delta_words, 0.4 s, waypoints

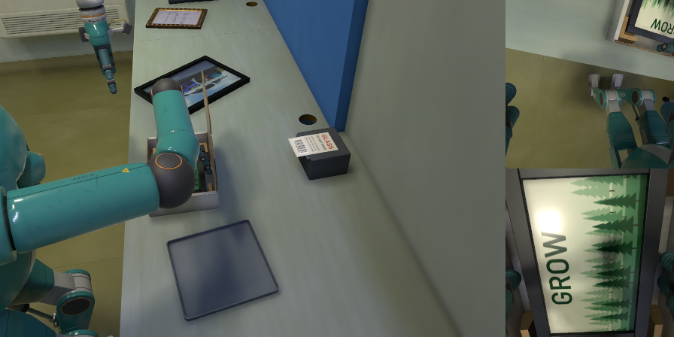R -194 751 794, 1 100 0, 98 -1 18, 126, tips 0 -73 146, 12 71 147, -12 71 147. L -376 568 952, 6 98 -16, 35 -17 -92, 126, tips 0 75 145, 12 -74 147, -12 -74 147. Base. Camera 787, -1 69 73, 100 1 0

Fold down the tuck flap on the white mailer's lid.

R up 51 tipaway 0t500500500i500500500m500500500 L right 0 B500500500
